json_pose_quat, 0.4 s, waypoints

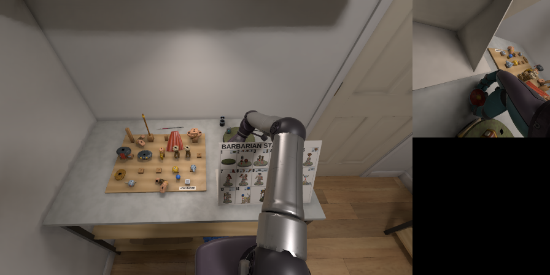R 594 -17 15, 0 0 -100, -64 77 0, 43, tips 15 16 125, 24 73 125, 6 75 126, -10 40 66, -22 39 60. Base. Camera 22 151 828, 66 -2 -75, -3 -100 0
{"arm": {"position": [0.594, -0.017, 0.015], "rotation": [0.001, 0.342, -0.940, 0.000], "gripper": 0.043, "thumb": [0.015, 0.016, 0.125], "index": [0.024, 0.073, 0.125], "middle": [0.006, 0.075, 0.126], "ring": [-0.010, 0.040, 0.066], "little": [-0.022, 0.039, 0.060]}, "base": [0.000, 0.000, 0.000]}

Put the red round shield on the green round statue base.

{"arm": {"gripper": 0.024, "thumb": [0.016, 0.025, 0.123], "index": [0.023, 0.071, 0.125], "middle": [0.006, 0.071, 0.124], "ring": [-0.010, 0.040, 0.063], "little": [-0.021, 0.039, 0.057]}}
